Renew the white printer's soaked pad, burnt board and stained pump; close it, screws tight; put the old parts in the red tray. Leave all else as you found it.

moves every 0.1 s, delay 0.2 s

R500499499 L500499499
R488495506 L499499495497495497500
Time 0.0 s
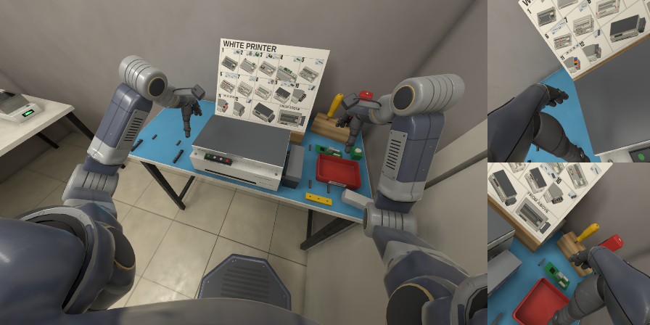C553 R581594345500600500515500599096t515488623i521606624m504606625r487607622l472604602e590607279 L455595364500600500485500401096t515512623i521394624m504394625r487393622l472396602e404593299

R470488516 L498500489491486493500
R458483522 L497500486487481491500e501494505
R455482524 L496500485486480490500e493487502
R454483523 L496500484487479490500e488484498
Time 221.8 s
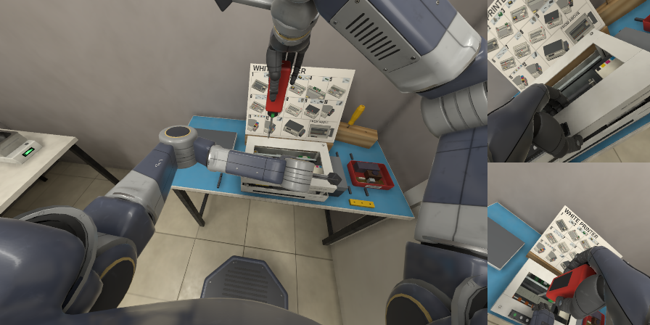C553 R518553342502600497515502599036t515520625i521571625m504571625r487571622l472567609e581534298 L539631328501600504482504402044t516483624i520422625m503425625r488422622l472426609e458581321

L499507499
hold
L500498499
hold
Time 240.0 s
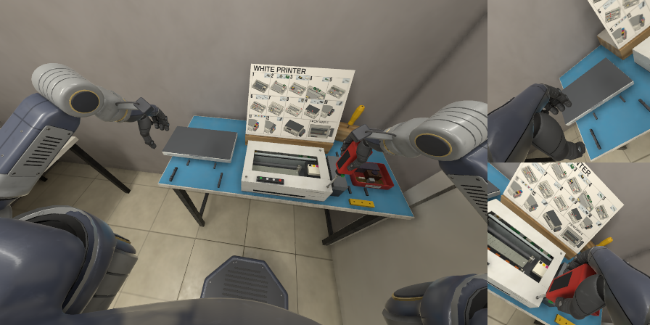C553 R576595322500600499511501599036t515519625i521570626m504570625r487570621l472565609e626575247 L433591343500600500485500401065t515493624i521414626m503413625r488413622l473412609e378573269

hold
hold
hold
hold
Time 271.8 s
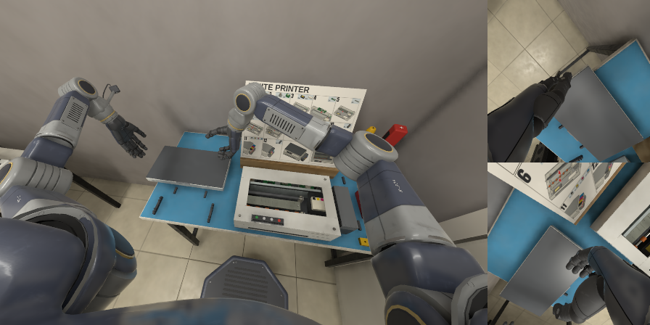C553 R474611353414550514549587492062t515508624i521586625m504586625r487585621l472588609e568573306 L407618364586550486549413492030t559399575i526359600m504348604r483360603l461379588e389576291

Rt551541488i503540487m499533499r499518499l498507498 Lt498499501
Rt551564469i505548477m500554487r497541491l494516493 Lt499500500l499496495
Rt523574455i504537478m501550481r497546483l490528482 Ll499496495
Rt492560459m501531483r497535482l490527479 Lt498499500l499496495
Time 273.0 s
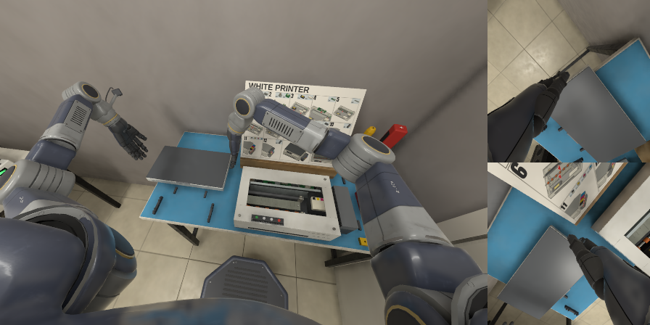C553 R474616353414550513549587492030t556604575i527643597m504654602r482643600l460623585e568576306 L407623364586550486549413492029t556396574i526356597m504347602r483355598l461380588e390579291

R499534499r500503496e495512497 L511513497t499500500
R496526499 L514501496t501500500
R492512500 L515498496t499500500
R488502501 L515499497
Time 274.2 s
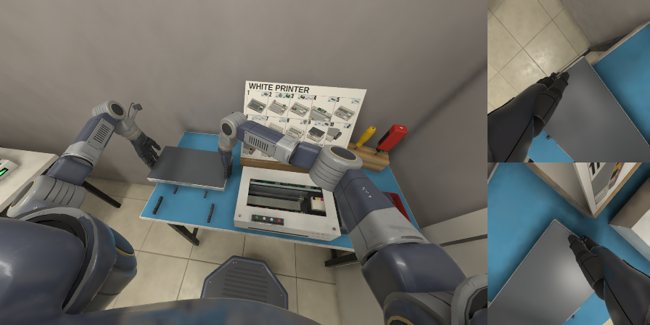C553 R465637355417555512554583491034t555604575i526648590m504658596r482650591l460623585e555583305 L418636362583554488554416493034t555396574i527351590m505342596r483350591l461379588e391588287

Ri501494507 Li501509509m499507509r498507509
Ri501493509m500492510r500491508 L514498498499501494500i501507508r498509511
Ri501491511m500490512r500493508 Li501509510m499508511r498510512
Ri500490513m500489513r500491510 Li500510511m500509512
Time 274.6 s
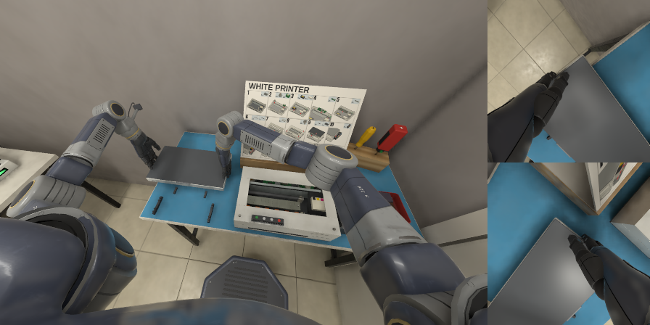C553 R464637355418556512555583491036t555604575i527650588m504659594r482650590l460623585e553582305 L418636362583555488554416492035t555396574i527351589m505341594r483349589l461379588e391588286

R489494498i500488514m500488514r500490511 L514497497i501510512m500511514r498511514
R488491498i500487515m500487515r500488513 L514494497i501511513m500512514r499512514
R488486497i500487515m500487516r500489513 L515489497m500513514r499513514
R487481495i500487515m500487515r500489514 L515485496i501512514m500513514r499514515
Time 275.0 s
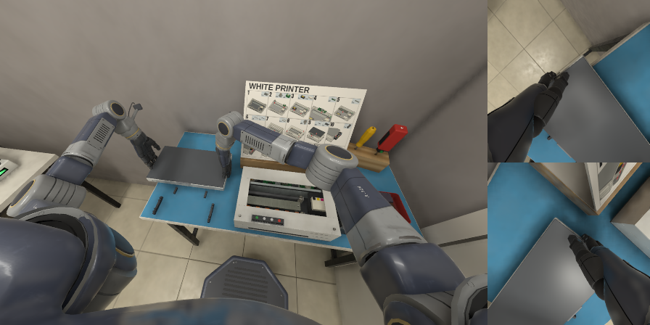C553 R464637355418556512555583491035t555604575i527649589m504659594r482650589l460623585e553582305 L418636362583555487554416493034t555396574i527352589m504341595r482350591l461379588e391587287

R486478493i500486516m500486516r499488514 L515482494m500513514r499515516
R484476490i500486516m500487514r499488514e501494502 L515480491i501512513m501515515
R484473488i500485516m500486515r499488514 L515477489r499516516l500501500
R484469486i500484517m500486515r499488514 L515474487i501513514m501516516r500517517
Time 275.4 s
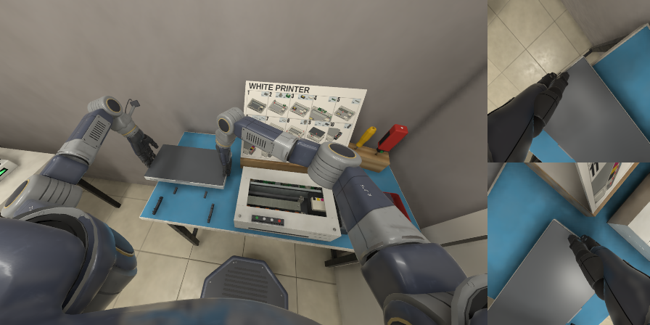C553 R464633355418556512555583491034t555604575i527648591m505657597r483649591l460623585e554581305 L417632361582555487555417493033t555396574i527353592m504343598r482352593l461379588e390586286

R483466484i499483518m500485515r499487514 L516471486r500517517l499498497e496495495
R483464483i499482518m500484516 L516468484i501512514m501516515r500518517e495493495
R484461481i499480519m499484516r499486515 L518465482i501513514m501516516e494491495
R488460479m499484516 L523464481i501514515r500518517e491484491
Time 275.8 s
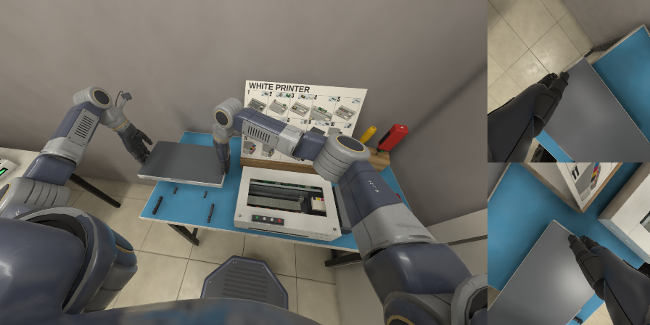C553 R464623350419557513556582491033t555604575i527647593m505656598r483648593l460623585e557575307 L416621357582556488556417493032t555396574i527354593m504345599r482353595l461381591e387583282

R499463478i499480518m500483516r499486515 L534468480i501516516m501517516r500519517e491482491
R513472478i499481517r499484516 L548476479i500516516r500520518e493485491
R526482480i499481517m500484516 L561485479m501518516e497492496
R533489482i499480517m500484515r500484515 L569493480e501503501
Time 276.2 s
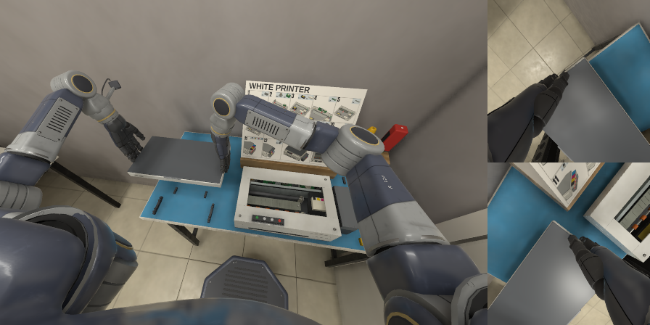C553 R467609343419557513557582491031t555604575i527645595m504654601r482647595l460623585e562570307 L419608350581557488556418493031t555396574i527354594m504345600r482353595l460380589e382574277

R535493482i499480517m500484515r500484515 L572497481m500517516r499520518e505512508
R535494482 L572498481i500516515e507514512
R535494483i499480517r500484515 L572498480e508514514
R535495483 L572498479r500521518e511513519
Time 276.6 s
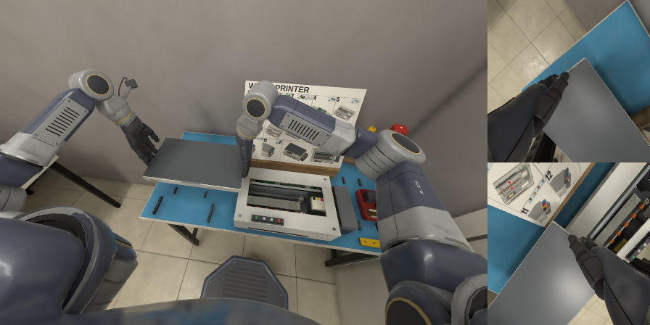C553 R487606336419558512557582491030t555604575i527644596m504653602r482646597l460623585e581571303 L438605343581558488557418492030t555396574i527355596m504346601r482354596l460380588e381570277

R535495482 L572497479i500516515e513512522
R536495483 L573497479e516510526
R536496483r500483515 L573497479
R535496483i499480518e532518457 L572498479i500517515m501517515
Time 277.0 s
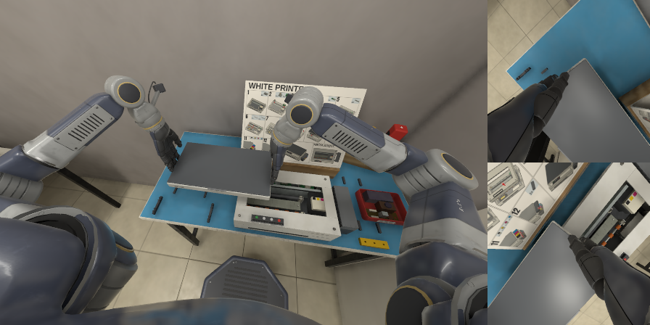C553 R510605329419558512557582491030t555604575i527644596m504653602r482645597l460623585e600574291 L461605337581558488557418492030t555396574i527356596m504346602r482354597l460380588e384570284

R535496484e528517455 L572498479r500521518
R535497483i499479518e523519453 L572497478
R534497483i499479518e519521452 L571496479i500517515
R534497484i499480517e515520452 L571496479
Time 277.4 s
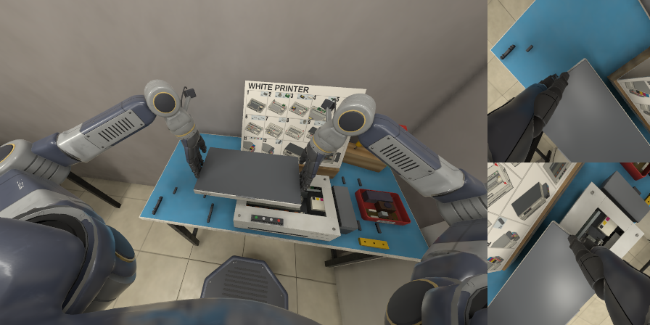C553 R533605323419558512557582490030t555604575i527644596m504653602r482645597l460623585e615577273 L484605330580558488558419492030t555396574i527356596m504347602r482355597l460379588e392569297

R530502485502499510500i499479517e509520456 L567501479
R523509487e504522460 L560508482r500521517e536522521
R510511491m501485513 L547509486i499517515m501516514
R493505495i499479518r501483515 L530503490
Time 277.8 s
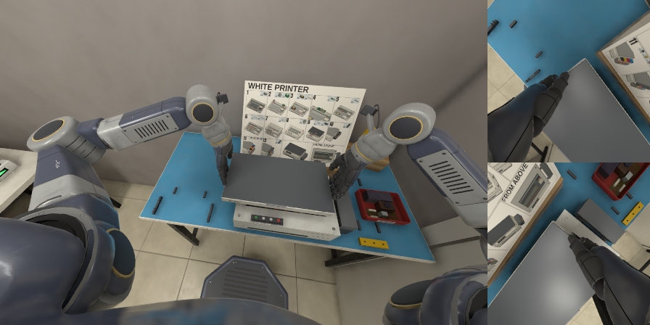C553 R555606316419558512557582490030t555604575i527644596m504653602r482645597l460623585e622580253 L506606324580558487558419491029t555396574i527356596m504347603r482355597l460379588e407566311

Li499517515
Lm501515514
hold
Lm501515513
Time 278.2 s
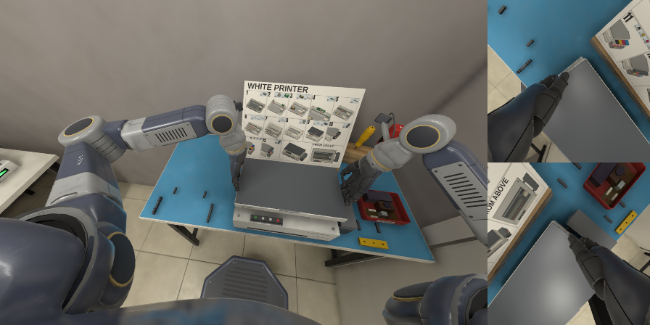C553 R562609314419558512557582490030t555604575i527644596m504653602r482645597l460623585e623583246 L513610321580558487558419492029t555396574i527357597m504348603r482356598l460379588e413569315

Ri499478518m500485514 L519496494m501515513
R481500500 L518497494499499489500r500520517
R480502500 L518499494i499517516m501514513l500501500
R480504499503499511500 L517501494
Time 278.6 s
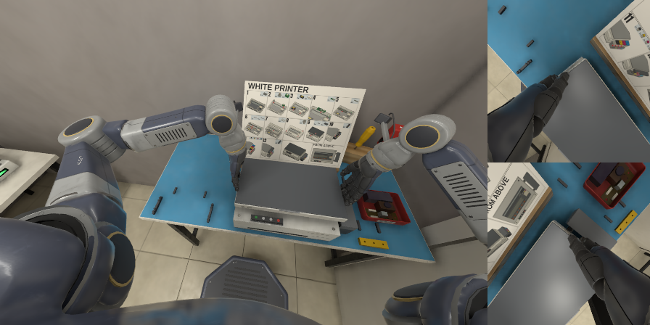C553 R562609314419558512557581490030t555604575i527644596m504653602r482645597l460623585e623583246 L513610321580558487558419492029t555396574i527356597m504347603r482355597l460379588e414569315

R480506498 L517502494499499489500l500498497
R480507498503499511500 L517503494500499490500i499517516
R479507499i499478518 L517504494i499517515
R480504499m500486513 L517501493i499516515r500521518
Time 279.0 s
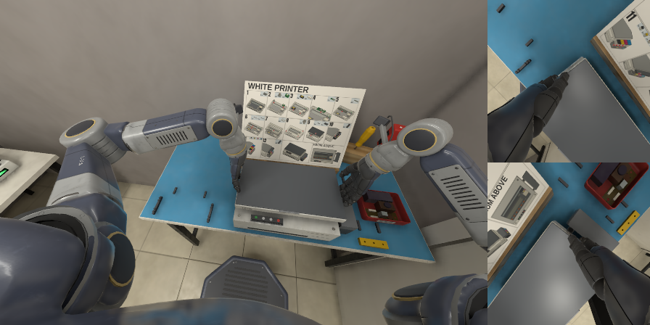C553 R563611314419557512557582491029t555604575i527644597m504653602r482645597l460623585e623585245 L513612321580558488558419492030t555396574i527356596m504347602r482355597l461382591e414571315

Rr500483515
L517496495i499517515
Li499518516
hold
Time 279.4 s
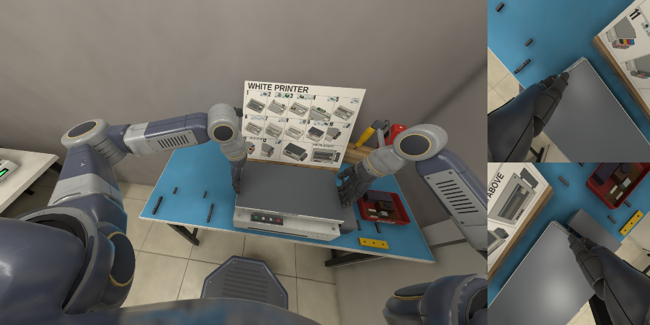C553 R563614314419557512556582492029t555604575i527643597m504653602r482645597l460623585e622586244 L513614321580559489558419491030t555396574i527356596m504347602r482355597l461380589e414571315

R479499499503499511500 L517497495i499518516m501514513
R479500499m500487513 L516498495
R479501498 L516499495i499519516
R479502498 L517500494r500522519
R479503499m501487512 L517500494
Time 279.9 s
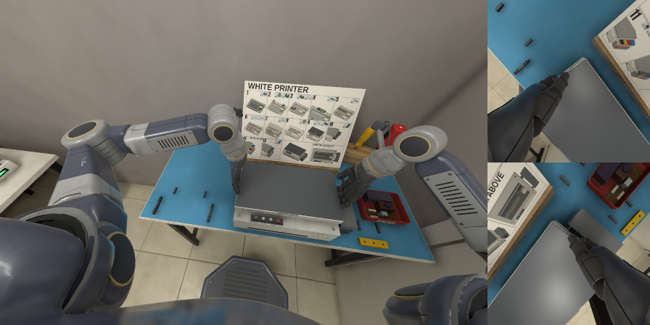C553 R562614314418556513556583493030t555604575i527644597m504653602r482645597l460623585e622587243 L513614321580559489558419491030t555396574i527356596m504347602r482355597l461380589e413572315

R479502499m501488512 L517500494
R480500499m500488511
L518497495499500489500m501513513r500521518
R480500500m500488511
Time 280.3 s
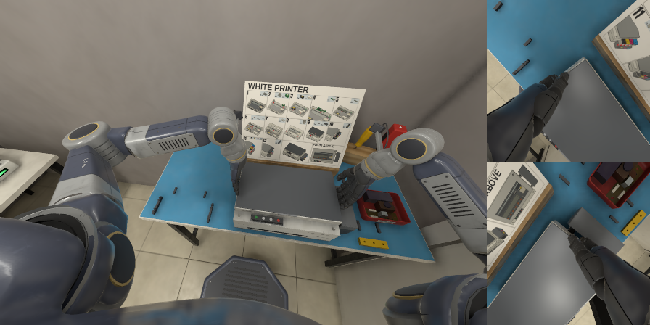C553 R562616314419557513556582493030t555604575i527643597m505653602r482645597l460623585e622588243 L513616321580559489558419491029t555396574i527356596m504347602r482355598l461380588e413573314

Lm501513512
R482499499i498478518 L516497496m501512512
R493498498r501483515 L505496498m501512511r500521517
R505497496501499510500 L493495500498500488500i500518516
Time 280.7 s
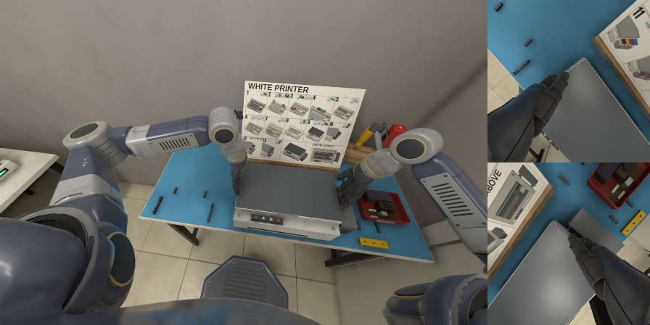C553 R563616314419557513557582492029t555604575i527643597m504653603r482645598l460623585e622588243 L513616321580559489559420491029t555396574i527357597m504347603r482355598l461379588e414573315

R514495495500500508500 L484495502i500516513m502512510r501520515e471513478
R519491495i499482513m501493506r501491508 L480491502498500492500i500513510r501518512e473508479
R515475494i499488508m500505496r500498502e508481491 L484475500i500505504m501498499r501512508e483496488
R509458493i500497503m500509492r500509493e513461495 L490459497499500497500i500493495m499490491r501504502e491484497
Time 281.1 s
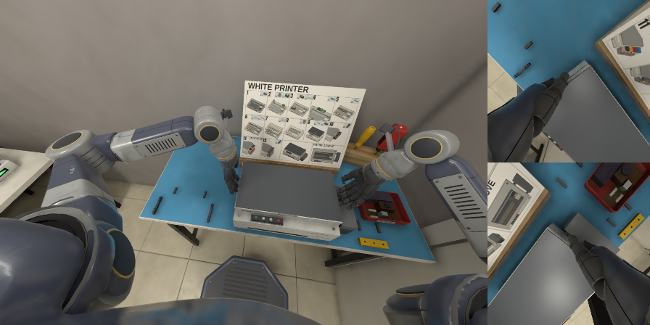C553 R569614313416553512552585492017t555604575i526629610m504642613r483631610l460623585e622588239 L507614322584553488553415492016t555396574i526371610m505359614r482370611l461379588e406575309

R507454485i501515490m500510491r499514487e513455487 L489455488i500485487m499488488r500487492e491480496
R507457474i501518486m500507493r499513488e508456476 L485458477i500486488m499492492r500482487
R507461465i501516486e504464465 L482461469m499495495r500484488
R506467464r500503497e500478467 L482467468i500495495r500491491
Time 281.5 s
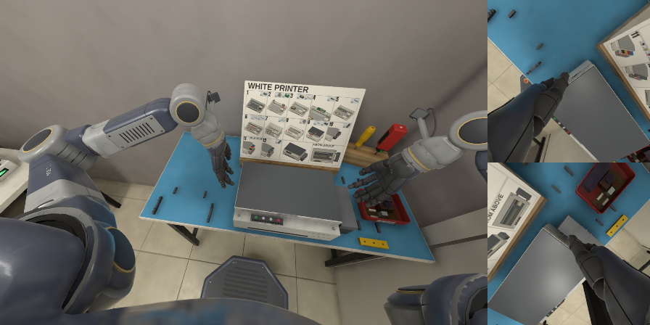C553 R573598308415551513550586493021t555604575i526629611m505651605r483640603l460623585e626575234 L501598319585551487550414493024t555396574i526364604m505350605r483371612l461379588e400569306

R503481477i501506493 L489481479r499493493
R501493493m500500499r500501499 L496494493
Ri500503497 L500499501
hold
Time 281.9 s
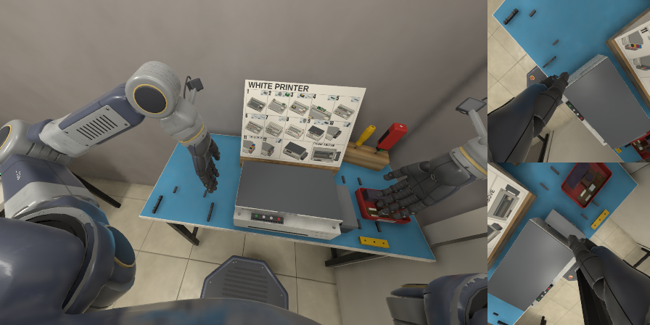C553 R575585297415550513550586493029t555604575i527642599m505653603r482645598l460623585e627563223 L496585309585550488550414493029t555396574i526357597m504347602r482356599l461379588e396562303

R499500498r500501498 Ll500501500
hold
L498499497
Rr500501498 L498499498l499496495
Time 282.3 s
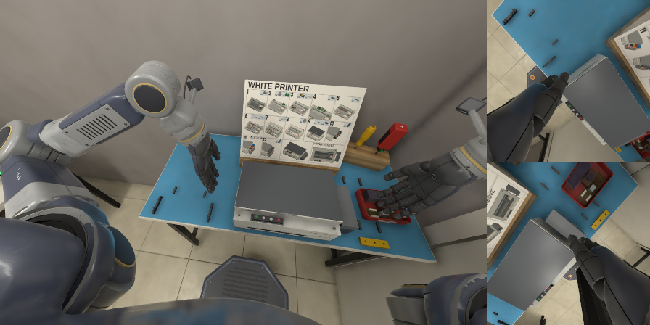C553 R575586297414550513550587493030t555604575i527644597m505653602r482645598l460623585e627563222 L496586309586550487550414493030t555396574i526356597m504347602r482355597l461380589e396562302

Rr500501498 L499499499
hold
hold
hold
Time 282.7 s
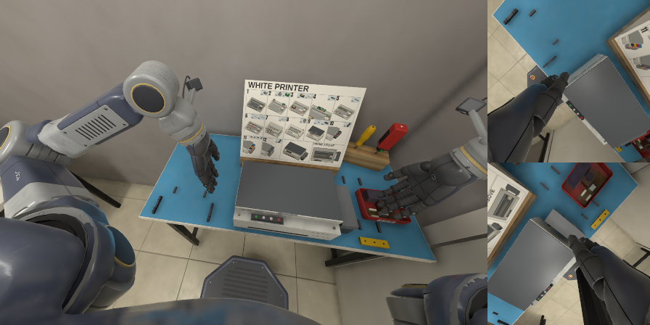C553 R575586297414550513550587493030t555604575i527644597m505653602r482643600l460623585e627563222 L496585309586550487550413493030t555396574i526356597m504347602r482355597l461380589e395562302

Rr500503497
hold
Rr500503496
Rr500502497
Rr500501499
Rr500499500
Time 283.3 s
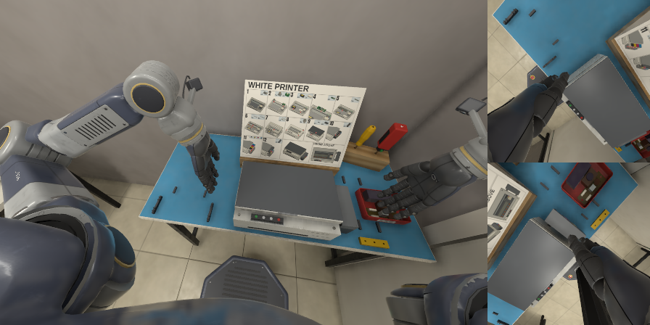C553 R575586297414550513550587493030t555604575i527644597m505653602r482645598l460623585e627563222 L496585309586550487550413493030t555396574i526356597m504347602r482355597l461380588e395562302

Rr500499501
hold
hold
hold
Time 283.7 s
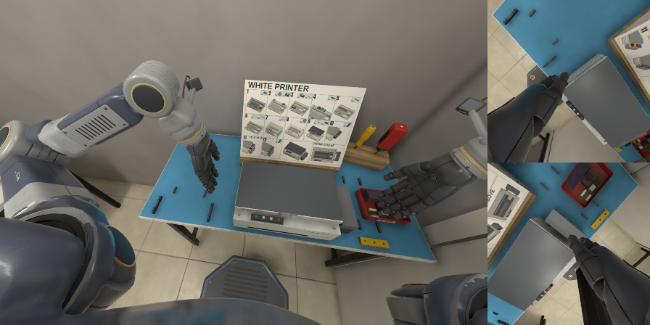C553 R575586297414550513550587493030t555604575i527644597m505653602r482645598l460623585e627563222 L496585309586550487550413493030t555396574i526356597m504347602r482355597l461379588e395562302

hold
hold
hold
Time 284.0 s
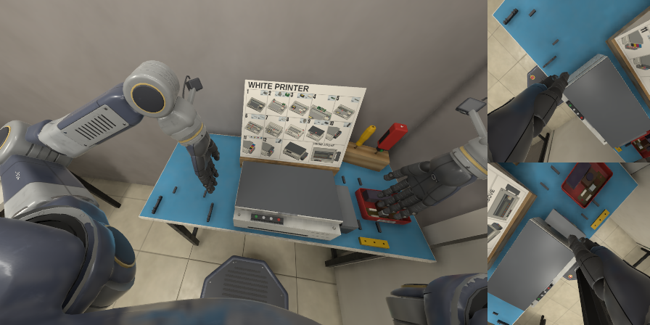C553 R575586297414550513550587493030t555604575i527644597m505653602r482645597l460623585e627563222 L496585309586550487550413493030t555396574i526356597m504347602r482355597l461379588e395562302

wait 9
Ll500501501
hold
Ll499498497
hold
Ll499496495
done
